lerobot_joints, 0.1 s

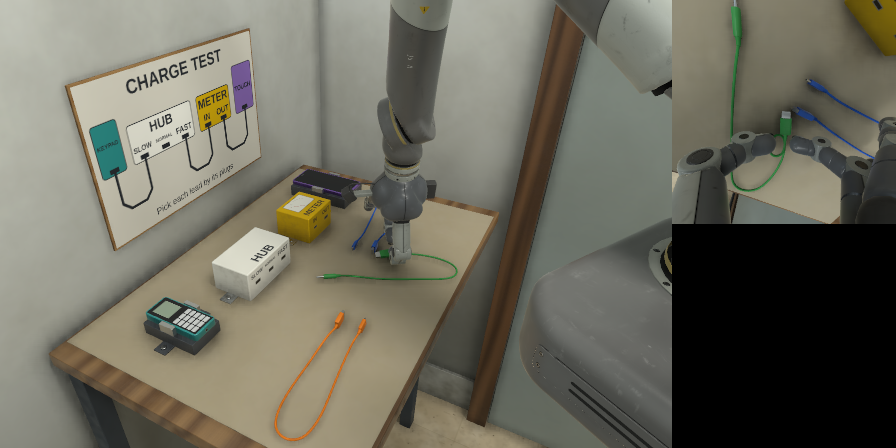R joints -20 49 -23 113 41 22 -19, 577 -14 25, 12 -6 -99, 90 -42 14, 16, tips 0 -22 158, 30 121 160, 0 17 160, -30 120 161. Torso joints 849. Base. Camera -57 481 591, 73 -42 -54, -51 -86 0
{"j1.pos": -20.2, "j2.pos": 49.0, "j3.pos": -23.3, "j4.pos": 113.2, "j5.pos": 40.8, "j6.pos": 21.6, "j7.pos": -18.9, "grip.pos": 10, "thumb_x.pos": 0.0, "thumb_y.pos": -22.0, "thumb_z.pos": 158.3, "index_x.pos": 30.3, "index_y.pos": 120.9, "index_z.pos": 160.1, "middle_x.pos": 0.0, "middle_y.pos": 17.0, "middle_z.pos": 159.7, "ring_x.pos": -30.3, "ring_y.pos": 120.2, "ring_z.pos": 160.8, "t1.pos": 848.5, "forward.pos": 0.0, "left.pos": 0.0, "turn_left.pos": 0.0}

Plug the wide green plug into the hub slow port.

{"j1.pos": -20.8, "j2.pos": 48.6, "j3.pos": -24.1, "j4.pos": 113.2, "j5.pos": 40.0, "j6.pos": 22.6, "j7.pos": -18.5, "grip.pos": 10, "thumb_x.pos": 0.0, "thumb_y.pos": -20.8, "thumb_z.pos": 158.3, "index_x.pos": 30.3, "index_y.pos": 124.2, "index_z.pos": 157.5, "middle_x.pos": 0.0, "middle_y.pos": 17.4, "middle_z.pos": 159.7, "ring_x.pos": -30.3, "ring_y.pos": 124.0, "ring_z.pos": 156.9, "t1.pos": 848.5, "forward.pos": 0.2, "left.pos": 0.0, "turn_left.pos": 0.0}
